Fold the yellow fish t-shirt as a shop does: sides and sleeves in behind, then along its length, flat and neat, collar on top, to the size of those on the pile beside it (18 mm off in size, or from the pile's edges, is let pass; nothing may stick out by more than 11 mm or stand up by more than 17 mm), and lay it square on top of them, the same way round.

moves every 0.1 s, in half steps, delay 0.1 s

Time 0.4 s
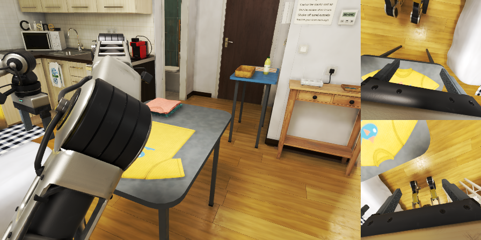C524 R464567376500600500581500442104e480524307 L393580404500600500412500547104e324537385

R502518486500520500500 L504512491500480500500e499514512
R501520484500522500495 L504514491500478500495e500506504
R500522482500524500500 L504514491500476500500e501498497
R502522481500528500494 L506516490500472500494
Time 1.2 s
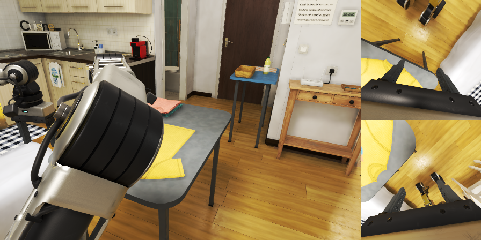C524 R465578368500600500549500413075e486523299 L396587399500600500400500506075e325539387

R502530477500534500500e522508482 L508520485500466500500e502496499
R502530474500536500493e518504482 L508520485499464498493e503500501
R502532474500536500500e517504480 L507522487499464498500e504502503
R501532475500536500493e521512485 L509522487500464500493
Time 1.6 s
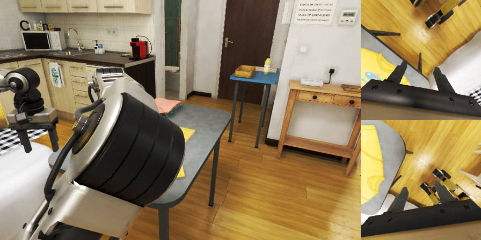C524 R465584363500600500528500404068e490525295 L397591396500600500402500482068e325539388

R501532475498536501500e522512486 L508520485500464500500
R503532476498536501493e520510486 L508520485500464500493e505508511
R503532476500536500500e514506484 L508520485500464500500e506512512
R502532477500536500494e514508484 L507522487500464500494
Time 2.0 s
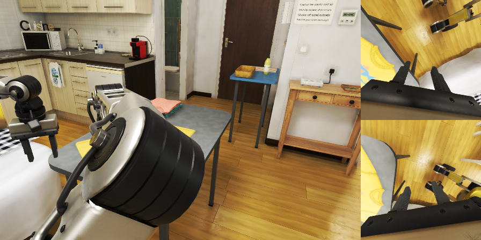C524 R466591358500600500500500400054e494527292 L399596393500600500410500456054e327539389

R502530477500534500500e518512486 L507520487500466500500
R502528477500532500495e523516488 L507518487500468500495
R501526479500530500500e519514488 L507518487500470500500
R501526479500530500495e510506488 L507518487500472500495
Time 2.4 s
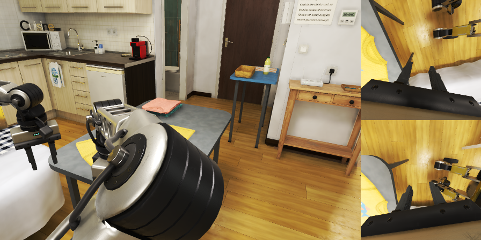C524 R466597353500600500476500403043e498530289 L401600390500600500424500435043e329538389

R502524481500528500500e510506488 L506516490499474498500
R503522483500526500497e516512492 L506514490499474498497
R501520484500522500500e514514493 L504512491500476500500e507504505
R500518487500520500497e507506492 L504512491500480500497
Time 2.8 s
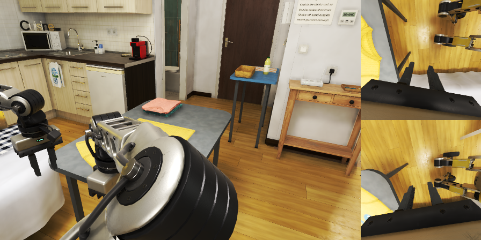C524 R466602349500600500457500410035e501532287 L402603388500600500438500422035e331537389

R501516488500518500500e503500492 L504512494500482500500
R502512490500516500500 L504510494500486500500
R501508493500510500500 L503506496500490500500
hold
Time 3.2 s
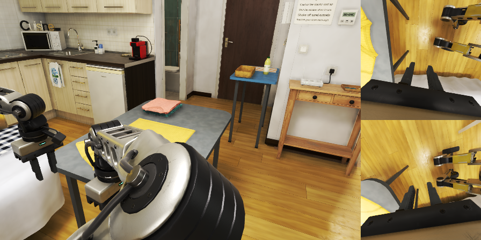C524 R466605347500600500447500415032e501532286 L403605386500600500447500415032e332537389

L500500500
R500500500
hold
B501500504
B505500513
B511500525
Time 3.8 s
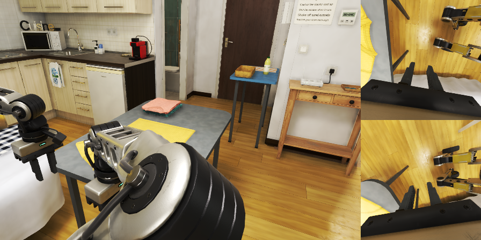C524 R466605347500600500448500415032e501532288 L402605387500600500448500415032e331537389

B516501538
B520501549
R498500501 L498500501 B524501558
L498500501 B527501566
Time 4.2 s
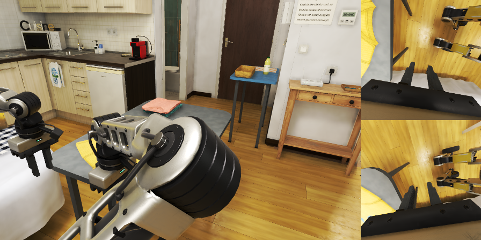C524 R462605363500600500459500409032e505532311 L394605393500600500459500409032e322537386

B529502571
R498500501 B530502574
B531502576
B530502575
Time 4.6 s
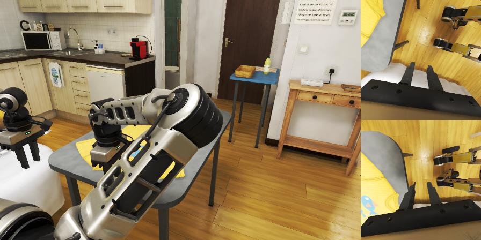C524 R451605388500600500480500402032e504532348 L378605403500600500480500402032e308537380

B529502571
B527502565
B523502558
B519501549
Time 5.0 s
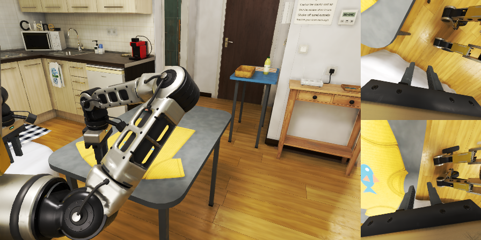C524 R435605409500600500500500400032e496532379 L360605408500600500500500400032e298537372

B515500538
R502500499 B511500526
B505500513
R502500499 L502500499 B503500499
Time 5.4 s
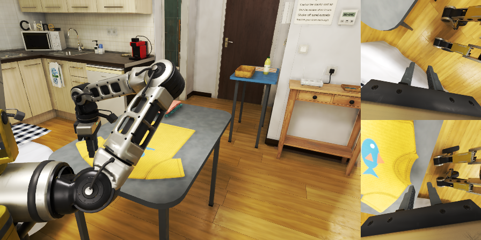C524 R426605418500600500511500401032e491532392 L351605410500600500511500401032e294537367

B507500485
B515500470
R501500502 L502500504 B522499457
R503500501 B528499446
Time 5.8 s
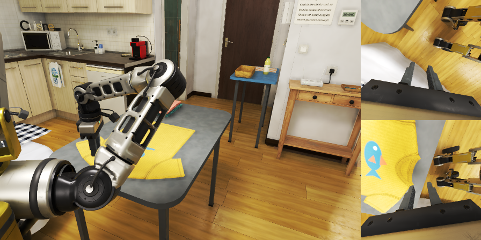C524 R431605420500600500505500400032e495532390 L356605416500600500505500400032e297537382

B532498437
B535498431
B536498428
B536498427
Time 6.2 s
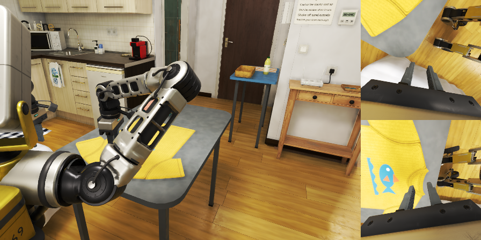C524 R448605427500600500485500401032e505532384 L374605438500600500485500401032e310537417

B535497430
B532498436
B527498445
B521499456
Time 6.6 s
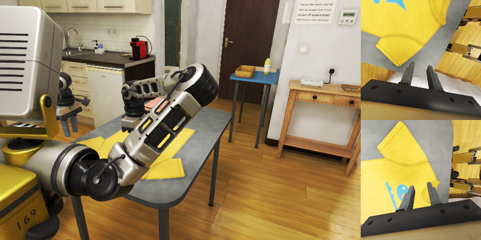C524 R467605430500600500465500406032e514532377 L396605456500600500465500406032e328537447

B515499470
B508500484
R498500501 L497500499
L497500499
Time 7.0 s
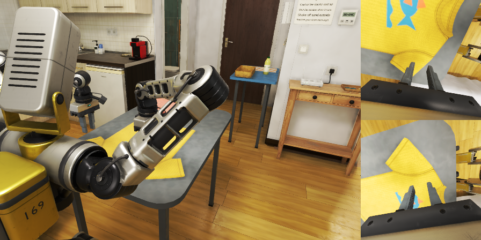C524 R474605430500600500458500409032e516532375 L406605462500600500458500409032e335537456

hold
R500500500
hold
hold
R499510494 L499510494
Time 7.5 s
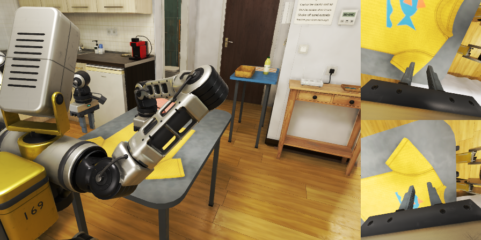C524 R474605430500600500458500409032e516532375 L405605462500600500458500409032e335537455

R497520486e512512501 L497520486
R494528480 L496530479
R494536479 L496534479
R493542477 L494542480
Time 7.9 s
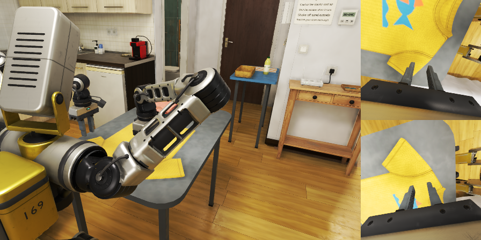C524 R473610427500600500458500409032e518534375 L405610458500600500458500409032e335538457

R494546479500502500497 L495546478500502500497
R494548480498502501497e511520512 L496548479e506518517
R495548485e516528519 L496548484e505528522
R495546491e512524519 L497546490e504534525
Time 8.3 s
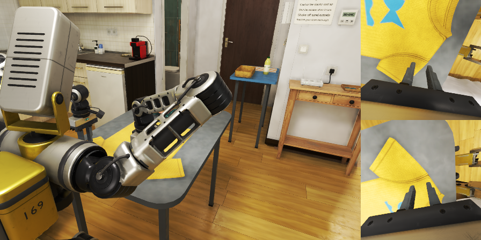C524 R471620423500600500457500410029e520538378 L404620454500600500457500410029e336542460

R496542493e505516518 L498542492
R497534495e505516515 L499536494
R498526496e507518514 L501526497
R499516498 L499514498
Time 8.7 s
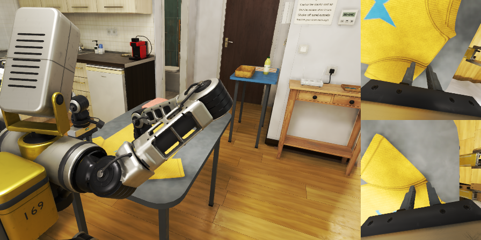C524 R471629421500600500458500409029e521542382 L404629453500600500457500410029e338546463

hold
hold
hold
L501500502
R500502500 L501502502
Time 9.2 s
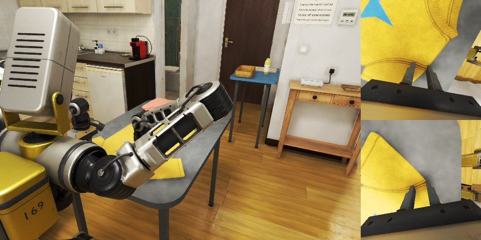C524 R470630421500600500458500409029e521542382 L403630452500600500457500410029e338546464

R500504500 L500502500
R500506500
R500506500 L500502500
R500506500
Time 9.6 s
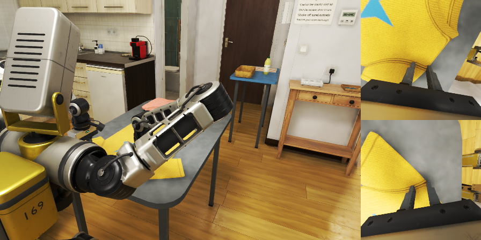C524 R470631421500600500458500409029e521543382 L404630453500600500457500410029e339546464

R500506500 L500502500
R500506500 L500502500
R500504500
R500504500 L500502500
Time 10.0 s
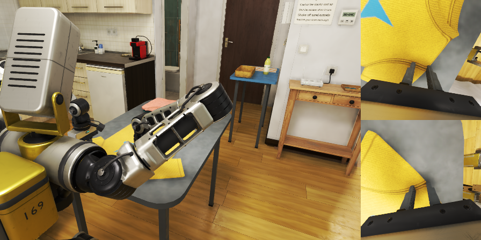C524 R470632421500600500458500409029e521543383 L404631453500600500457500410029e339546464

R500506500
L500502500
L500502500
L500502500
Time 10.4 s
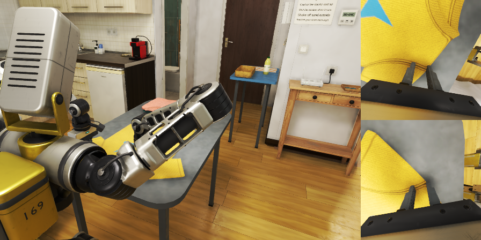C524 R470632421500600500457500410029e521543383 L404631453500600500457500410029e339546464

hold
L500502500
hold
hold
hold
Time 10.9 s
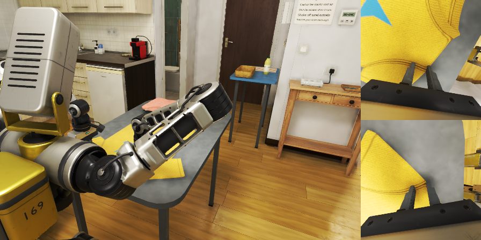C524 R470632421500600500457500410029e521543383 L403632453500600500457500410029e339546464

L500502500
R500506500
L500502500
L501502502
L501504502
hold
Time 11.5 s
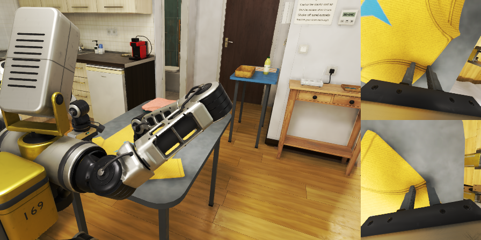C524 R470632421500600500457500410029e521543383 L403632453500600500457500410029e339547464

L500502500
hold
L500504500
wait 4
L500504500
R500506500500500500497 L500506500498500501497
L500504500
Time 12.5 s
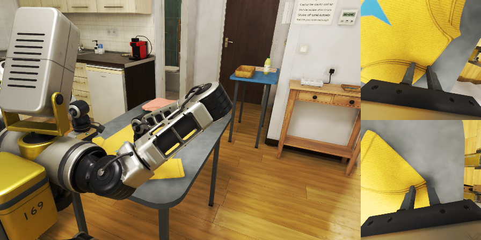C524 R470632421500600500457500410028e521543383 L403632453500600501457501410029e339547464

hold
hold
R502506499498500501495 L500506500500500500495
hold
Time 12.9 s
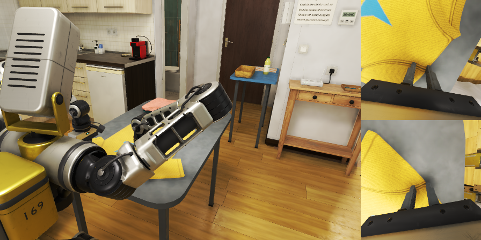C524 R471632422500600501457501410021e521543383 L404632453500600501458501409021e339547464

hold
R499506498
R499506498498500501497 L499504498498500501497
hold
L499506498
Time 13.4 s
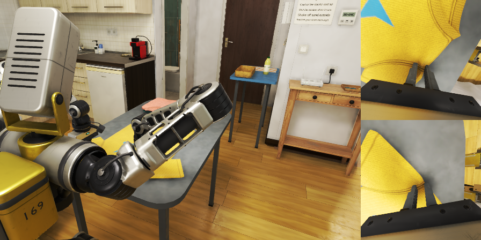C524 R470632422500600500457500410019e521543383 L404632453500600501457501409019e339547464

R501508497
R501508497498500501495 L499506498498500501495
R501506497
hold
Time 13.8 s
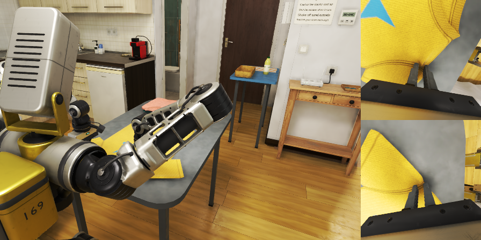C524 R471632422500600500457500410015e522543383 L404632453500600500458501409014e339547464

hold
R499508498500500500496 L499506498498500501496
hold
hold
R501506497
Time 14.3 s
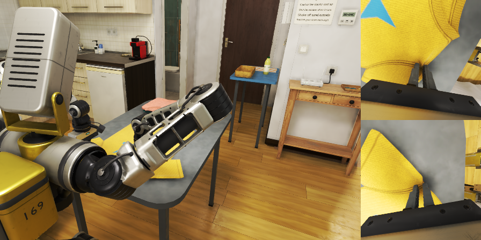C524 R471632422500600501457501410012e522543383 L404632453500600500458500409011e339547464

R501506497498500501497 L499504498500500500497
R499506498497500499497
L500506500
hold
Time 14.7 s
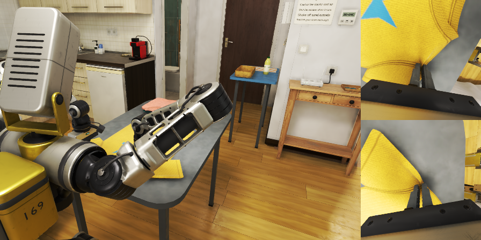C524 R470632422501600500457501410008e521543383 L404632453500600501458501409007e339547464

R501508497498498501497 L500506500498500501497
hold
R500500500500500500505 L500500500500500500500
hold
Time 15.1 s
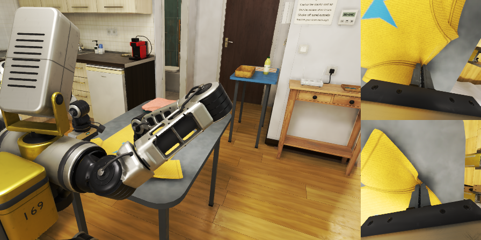C524 R470632421500600500458501409002e521543383 L404632453500600500458501409004e339547464

hold
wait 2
R500496500
R500490500498500501525
R503488505
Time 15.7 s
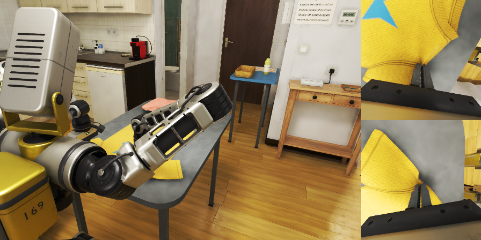C524 R470632421500600500458500409019e522543383 L404632453500600501458501409004e339547464

R503492510500500500512
R505498513
R506504512
R505506509
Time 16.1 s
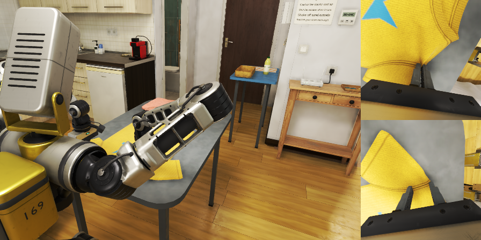C524 R471630424500600500458500409042e522543383 L404632453500600501458501409004e339547464

R502508504
R500508500
R500508500
hold
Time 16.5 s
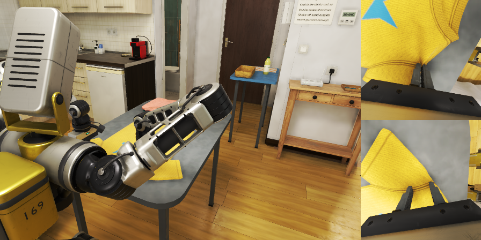C524 R472632424500600500458500409042e522544384 L404632453500600501458501409004e339547464

R500502500
hold
hold
R500502500
R500504500
R500506500
R500508500
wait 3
R500506500
hold
hold
R500506500500500500493
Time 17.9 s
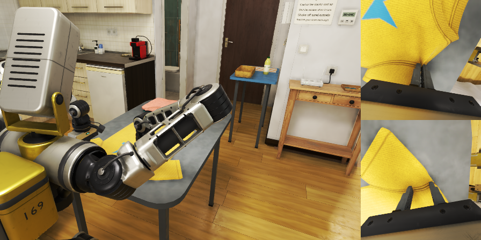C524 R472632424500600500458500409042e522544384 L404632453500600501458501409004e339547464

hold
hold
hold
R500508500498500501495
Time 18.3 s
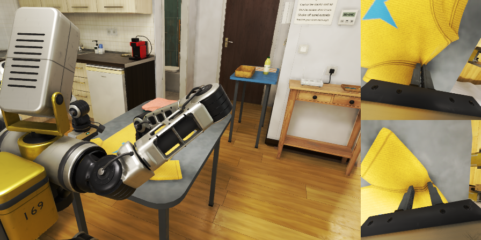C524 R472632424500600500458500409035e522544384 L404632453500600501458501409004e339547464

hold
hold
R499506498500500500500
R501506497500500500494
hold
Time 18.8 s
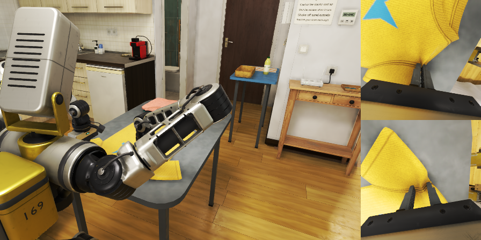C524 R472632424500600500457500409025e522544384 L404632453500600501458501409004e339547464

hold
hold
R502508499500500500495
hold
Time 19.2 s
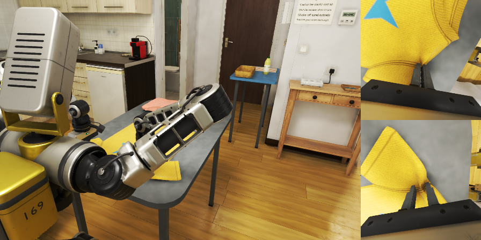C524 R472632424500600501457501410020e522544384 L404632453500600501458501409004e339547464

hold
R500506500
R502506499497500499494
hold
hold
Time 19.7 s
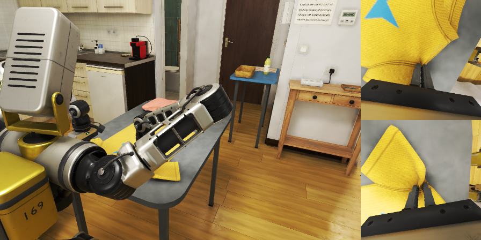C524 R472632425500600500457500410014e522544384 L404632453500600501458501409004e339547464

hold
R501508497500500500495
hold
hold
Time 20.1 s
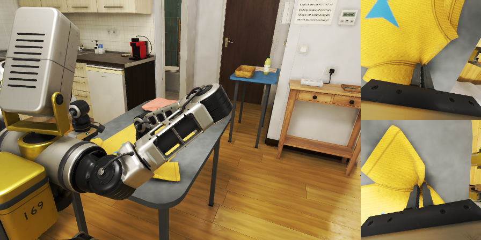C524 R472632424500600501457501410010e522544384 L404632453500600501458501409004e339547464

R501506497
R501506497498500501495
R499506498498500501495
hold
R502508499
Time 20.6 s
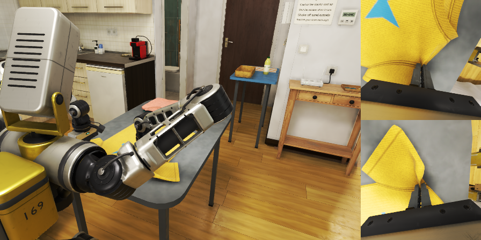C524 R472632424500600500457500409004e522545384 L404632453500600501458501409004e339547464

hold
R500506500499500498490
hold
hold
hold
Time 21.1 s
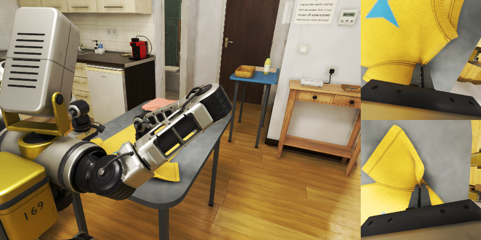C524 R472632424500600500458500409004e522544384 L404632453500600501458501409004e339547464

hold
R501508497
hold
hold
R502506499498500501500
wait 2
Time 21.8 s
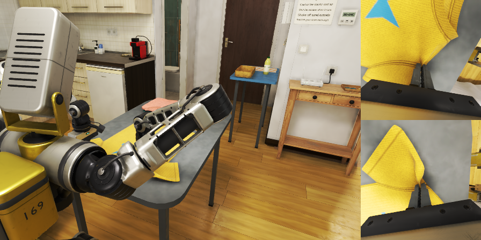C524 R472632424500600500458500409004e522545384 L404632453500600501458501409004e339547464

hold
R499500498e499494503 L501494502e500494500
R499488498e499482503 L501482502e500482500
R500472500e501470502 L500470500e501468502
R500458500e502460499 L500458500e500458500
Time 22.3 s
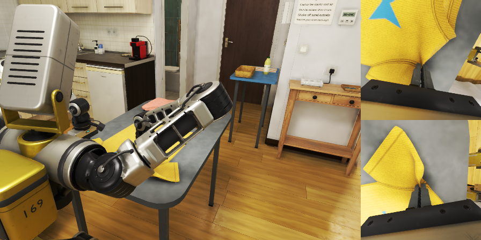C524 R472629424500600500458500409004e522541384 L404628453500600500458501409004e339543464

R500448500e502454495 L500448500e496454497
R500450500e500456496 L500450500e496456497
R500456500e501458497 L499458498e500460500
R501460502e500460500 L500460500e500460500
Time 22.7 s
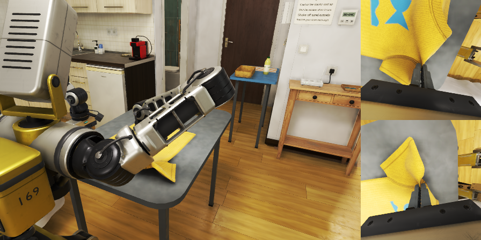C524 R472619424500600500458500409004e522532384 L404618453500600501458501409004e339534464

R500462500e500460500 L500462500e501462502
R500462500e500460500 L500462500e501462502
R502462499e500460500 L500462500e500460500
R502462499e500460500 L500462500e500460500
